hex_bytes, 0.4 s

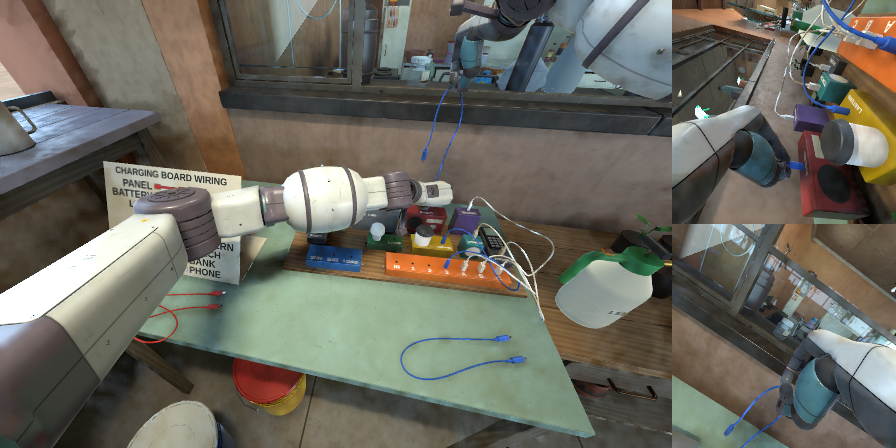R 280 134 641, 4 95 30, 13 -30 94, 0, tips 24 48 134, 28 64 135, 9 55 80. L 292 455 630, 18 67 72, -96 27 0, 0, tips 19 -49 153, 25 -69 156, 9 -55 81. Base. Camera 586, 0 66 75, 100 0 0

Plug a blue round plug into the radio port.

800800800800800800FFF800800800800800800800800800800800800800800800E1D7FB8A780B7E97687F7800803851800800800
